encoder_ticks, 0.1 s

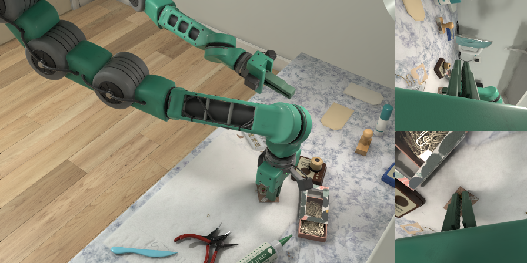R joints -16 34 29 33 140 118 157, 604 -58 -2, 0 0 -100, 0 -100 0, 7. L joints -15 -60 65 90 128 25 113, 517 163 127, 98 1 -17, 17 -29 94, 5. Torso joints 261. Base. Camera 880 -706 876, -44 57 -70, 78 62 1
1861,2431,2382,2422,3645,3389,3833,7,1878,1364,2785,3076,3509,2329,3330,5,261,0,0,2048

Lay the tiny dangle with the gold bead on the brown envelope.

1861,2431,2383,2422,3644,3390,3832,22,1878,1364,2785,3076,3509,2329,3330,8,261,0,0,2048
